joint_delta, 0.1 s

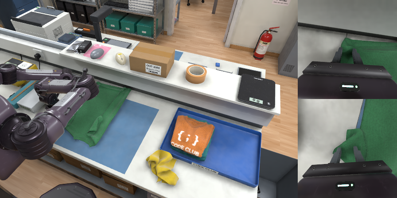R joints 85 0 -108 92 -69 -19 163, 413 88 20, 23 7 -97, 31 -95 0, 39. L joints 71 16 -96 62 -33 -41 121, 714 67 20, 70 4 -71, 6 -100 0, 32. Torso joints 779. Base. Camera -108 -712 975, 64 28 -72, 40 -92 -1

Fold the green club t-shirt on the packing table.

R496499497498504496498500 L497497498493505503497500 B500500500
